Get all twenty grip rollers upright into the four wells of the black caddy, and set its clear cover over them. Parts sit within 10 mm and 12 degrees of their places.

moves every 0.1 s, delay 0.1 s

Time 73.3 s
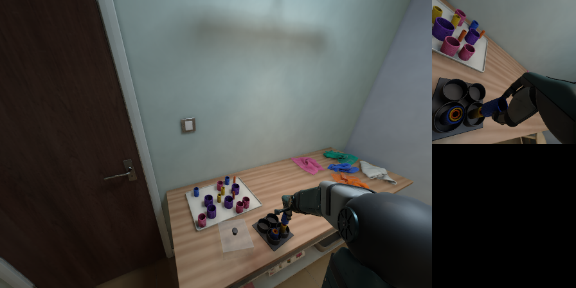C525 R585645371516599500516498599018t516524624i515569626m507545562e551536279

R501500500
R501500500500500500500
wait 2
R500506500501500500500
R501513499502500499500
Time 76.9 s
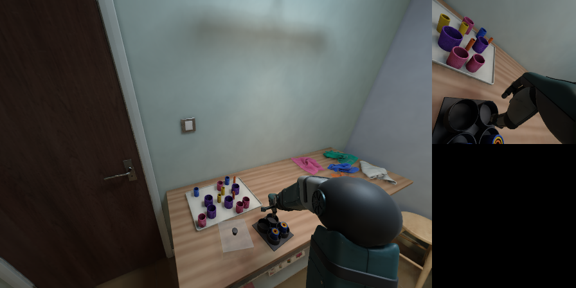C525 R570655388510599502509497600027t516518624i515577626m506543574e551542296

R463500537500497504500
R464500537500497504500
R465500535500498504500
R470500529500498503500
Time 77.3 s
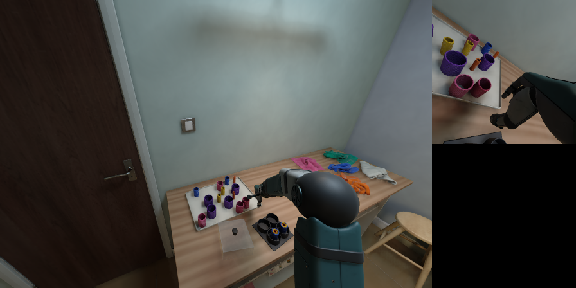C525 R557655402504600502506498600027t516518624i515577626m506543574e549547304

R477500522500499502500
R486500514501500502500
R492500508501500501500
hold
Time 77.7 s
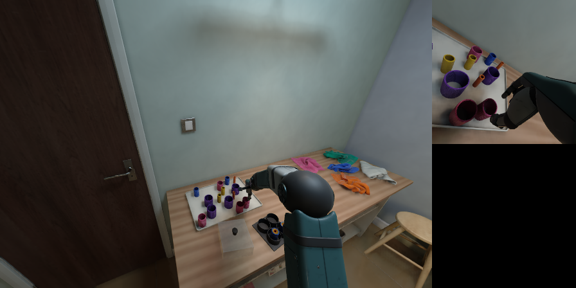C525 R547655412500600502504498600027t516518624i515577626m506543574e546551311

hold
hold
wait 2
R499504500t499495500i500504499
R499510500
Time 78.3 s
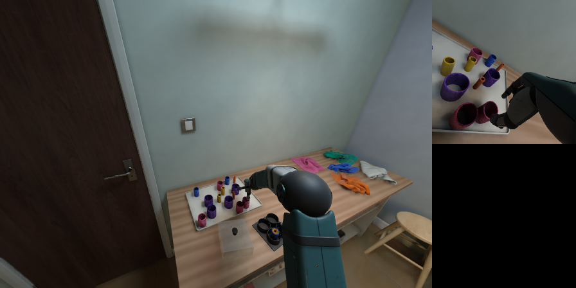C525 R546655412500600502504498600027t516518624i515577626m506543574e546551311

R500514500
R500515500t500498500
R500517499
R500517499
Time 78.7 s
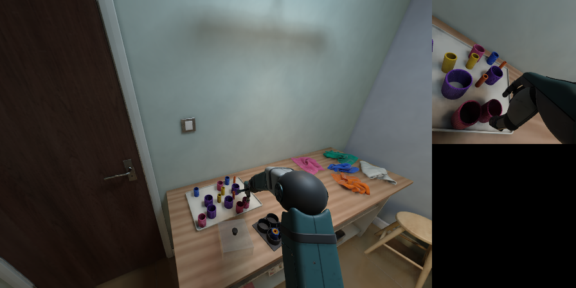C525 R546660413500600502504498600034t515513624i515580625m506543574e546553313

R500514500
R500510500
hold
hold
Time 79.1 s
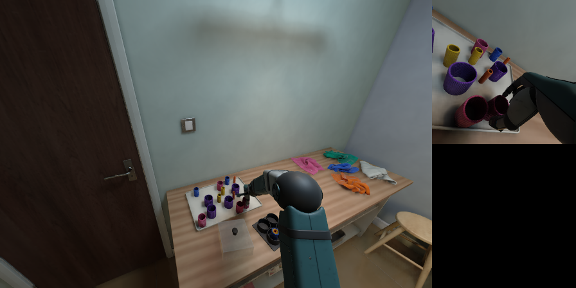C525 R546666412500600502504498600034t515513624i515580625m506543574e546556316

R500500500
hold
Rt500506500i500495500
hold
Ri500495500
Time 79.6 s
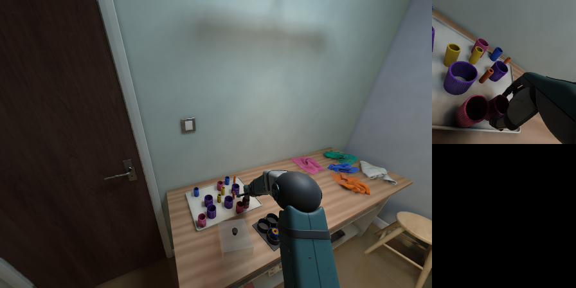C525 R546666412500600502504498600029t515517624i515577625m506543574e546556316

Rt500504500i500496500
Rt500504500i500496500
Rt500501500i500499500
Rt500505499i501495499m500500499
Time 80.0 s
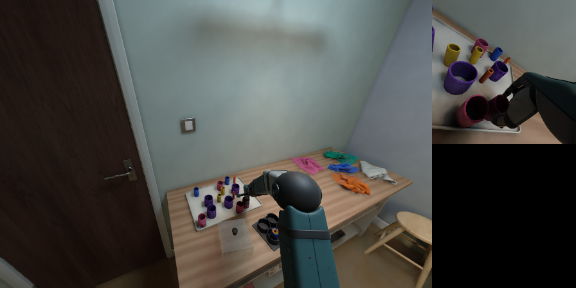C525 R546666412500600502504498600026t515519625i515575625m506543574e546556316

Rt500509499i501491499m500500497
R500499500t501510498i501490499
R500491500t501511498i501489498m500500497
R500481500i501489498m500500497
R500465499m500500497
R502455496m500500497
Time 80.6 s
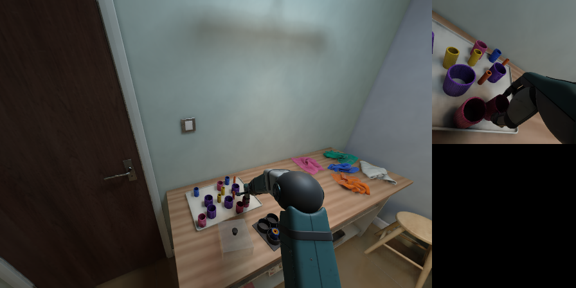C525 R546661412500600502504498600024t515520624i515574625m506543569e546552312

R510458482500502500500
R518471466500504500500m500500497
R523484455500505500500
R526494451499506500500m500500497
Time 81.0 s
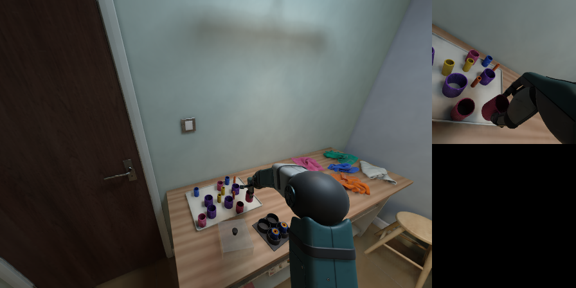C525 R550646405500600502507498600024t515520624i515574625m506544566e547545302

R527499450499507500500
R528500449499507500500
R528500449499508500500t500511498m500501499
R527501451499508500500
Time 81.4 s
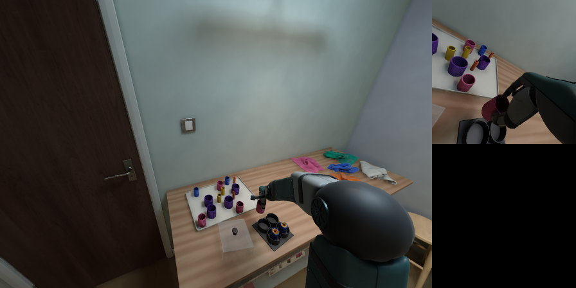C525 R561644381500600502518498598024t515520624i515574625m506544563e548536281

R524501458499507500500
R519501466499506500500
R513501478499504500500
R508500488500502500500
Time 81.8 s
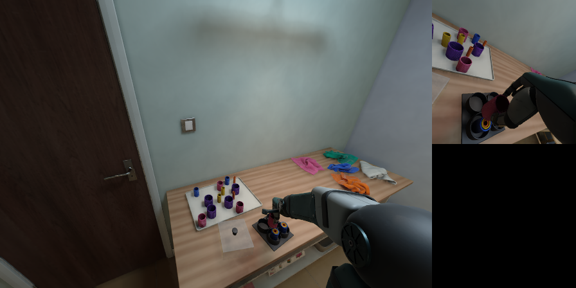C525 R569645366500600502527498596024t515520624i515574625m506544563e547534272

R505500495
R503500498499500500500
R501500500499500500500
hold
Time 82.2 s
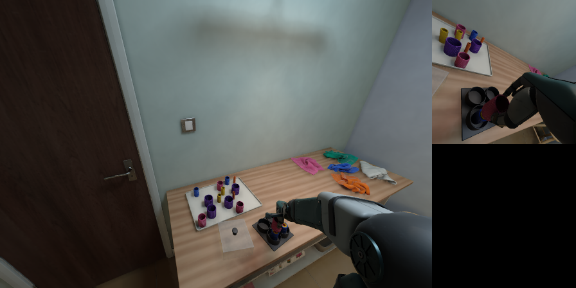C525 R571645363501600501529498596024t515520624i515574625m506544563e547534270

hold
hold
R500507500501500500500
R500514499
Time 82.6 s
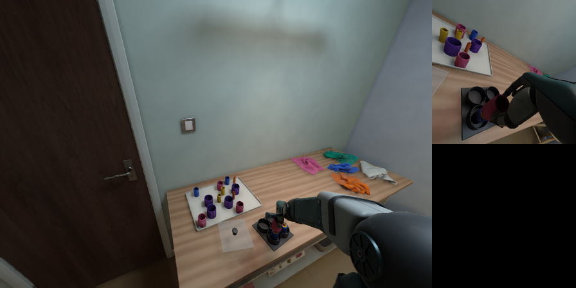C525 R571646363501600502529498596024t515520624i515574625m506544563e547534271

R500517499
R500517500
R500521500
R500525500
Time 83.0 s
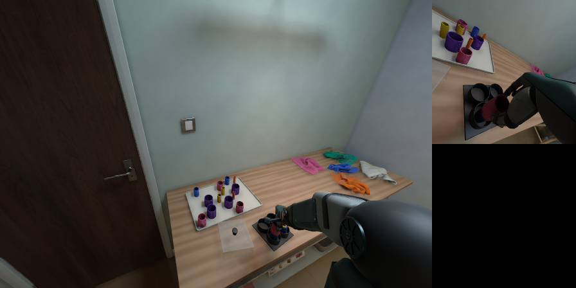C525 R571654363501600502529498596024t515520624i515574625m506544563e549535277

R500527500
R500526500
R500521500
R500513500
